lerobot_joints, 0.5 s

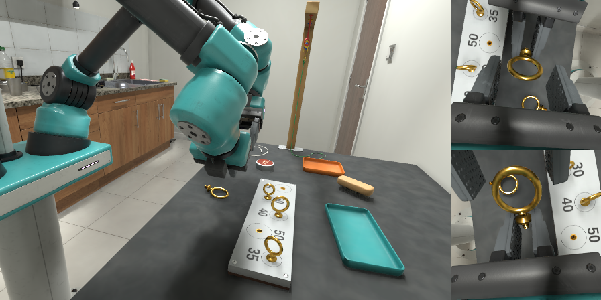R joints -10 46 87 35 48 -103, 659 -40 135, 0 71 -70, 100 0 -1, 16. L joints -14 44 86 33 49 82, 658 10 175, 0 -71 -71, -100 -1 0, 59. Camera 773 -498 331, -24 91 -33, 96 28 6
{"right_j1.pos": -10.0, "right_j2.pos": 46.3, "right_j3.pos": 86.5, "right_j4.pos": 34.5, "right_j5.pos": 48.1, "right_j6.pos": -103.3, "right_grip.pos": 18, "left_j1.pos": -13.9, "left_j2.pos": 44.4, "left_j3.pos": 85.5, "left_j4.pos": 33.1, "left_j5.pos": 48.7, "left_j6.pos": 82.4, "left_grip.pos": 63}

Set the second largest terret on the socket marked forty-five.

{"right_j1.pos": -10.0, "right_j2.pos": 46.3, "right_j3.pos": 86.5, "right_j4.pos": 34.6, "right_j5.pos": 48.2, "right_j6.pos": -103.3, "right_grip.pos": 0, "left_j1.pos": -14.3, "left_j2.pos": 46.0, "left_j3.pos": 85.2, "left_j4.pos": 34.2, "left_j5.pos": 47.5, "left_j6.pos": 80.9, "left_grip.pos": 63}
